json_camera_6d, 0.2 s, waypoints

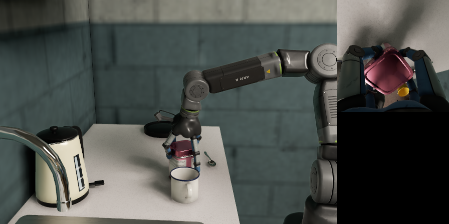R 39 134 1137, -17 84 51, 81 -17 55, 71, tips 0 -42 146, 28 1 148, -1 45 146, -93 0 144. Camera 555, 0 -96 -29
{"arm": {"position": [0.039, 0.134, 1.137], "rotation": [-0.555, -0.506, 0.659, 0.815, -0.174, 0.553], "gripper": 0.071, "thumb": [0.000, -0.042, 0.146], "index": [0.028, 0.001, 0.148], "middle": [-0.001, 0.045, 0.146], "ring": [-0.093, 0.000, 0.144]}}

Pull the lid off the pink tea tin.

{"arm": {"position": [0.040, 0.137, 1.138], "rotation": [-0.554, -0.511, 0.657, 0.815, -0.172, 0.553], "gripper": 0.056, "thumb": [0.000, -0.018, 0.138], "index": [0.015, -0.001, 0.143], "middle": [0.001, 0.008, 0.133], "ring": [-0.093, 0.000, 0.144]}}
